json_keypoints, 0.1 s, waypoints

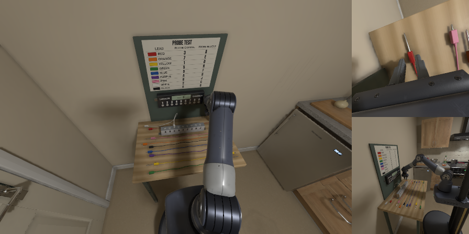R 649 -245 911, 5 -31 -95, -100 1 -6, 24. Base. Head -8 45. Camera 22 142 1610, 70 -10 -71, -14 -99 0
{"arm": {"points": [643.0, -207.6, 1024.6, 670.9, -245.0, 911.9, 627.2, -244.5, 909.4]}, "base": [0.0, 0.0, 0.000], "head": [-0.138, 0.786]}

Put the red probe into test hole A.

{"arm": {"points": [643.8, -209.1, 993.0, 671.6, -246.5, 880.2, 627.9, -246.0, 877.8]}, "base": [-0.2, -0.3, 0.001], "head": [-0.137, 0.787]}
